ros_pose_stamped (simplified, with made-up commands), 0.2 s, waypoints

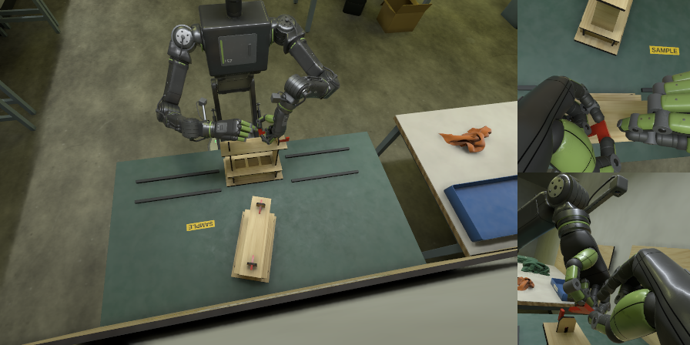R 509 -15 312, -1 84 -55, 44 49 75, 6, tips 15 32 125, 16 62 125, 6 44 74, -10 40 66, -22 39 59. L 506 13 289, -32 -67 -67, -82 -15 55, 10, tips 18 -29 107, 18 -64 108, 6 -43 67, -10 -42 60, -21 -40 54. Base. Camera 1043 -130 1050, -43 12 -89, 20 98 4
right_pose: {position: {x: 0.5087, y: -0.0147, z: 0.3122}, orientation: {x: -0.196, y: -0.857, z: -0.464, w: 0.109}}
right_gripper: {position: 0.0062}
right_thumb: {thumb_x: 0.0150, thumb_y: 0.0317, thumb_z: 0.1247}
right_index: {index_x: 0.0155, index_y: 0.0619, index_z: 0.1253}
right_middle: {middle_x: 0.0065, middle_y: 0.0438, middle_z: 0.0739}
right_ring: {ring_x: -0.0099, ring_y: 0.0401, ring_z: 0.0661}
right_little: {little_x: -0.0216, little_y: 0.0393, little_z: 0.0592}
left_pose: {position: {x: 0.5058, y: 0.0129, z: 0.2890}, orientation: {x: 0.757, y: -0.509, z: 0.058, w: 0.405}}
left_gripper: {position: 0.0099}
left_thumb: {thumb_x: 0.0180, thumb_y: -0.0287, thumb_z: 0.1065}
left_index: {index_x: 0.0176, index_y: -0.0638, index_z: 0.1078}
left_middle: {middle_x: 0.0063, middle_y: -0.0435, middle_z: 0.0675}
left_ring: {ring_x: -0.0096, ring_y: -0.0415, ring_z: 0.0598}
left_little: {little_x: -0.0210, little_y: -0.0401, little_z: 0.0544}
base: {forward: 0.0000, left: 0.0000, turn_left: 0.000}

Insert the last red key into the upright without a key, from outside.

right_pose: {position: {x: 0.5070, y: -0.0111, z: 0.3103}, orientation: {x: -0.189, y: -0.854, z: -0.474, w: 0.101}}
right_thumb: {thumb_x: 0.0149, thumb_y: 0.0318, thumb_z: 0.1246}
right_index: {index_x: 0.0154, index_y: 0.0623, index_z: 0.1253}
right_middle: {middle_x: 0.0064, middle_y: 0.0437, middle_z: 0.0739}
right_ring: {ring_x: -0.0100, ring_y: 0.0401, ring_z: 0.0661}
right_little: {little_x: -0.0212, little_y: 0.0391, little_z: 0.0597}
left_pose: {position: {x: 0.5056, y: 0.0125, z: 0.2892}, orientation: {x: 0.757, y: -0.509, z: 0.058, w: 0.405}}
left_gripper: {position: 0.0074}
left_thumb: {thumb_x: 0.0175, thumb_y: -0.0305, thumb_z: 0.1056}
left_index: {index_x: 0.0180, index_y: -0.0603, index_z: 0.1072}
left_middle: {middle_x: 0.0063, middle_y: -0.0435, middle_z: 0.0676}
left_ring: {ring_x: -0.0097, ring_y: -0.0416, ring_z: 0.0598}
left_little: {little_x: -0.0210, little_y: -0.0402, little_z: 0.0541}
base: {forward: -0.0001, left: 0.0000, turn_left: 0.000}
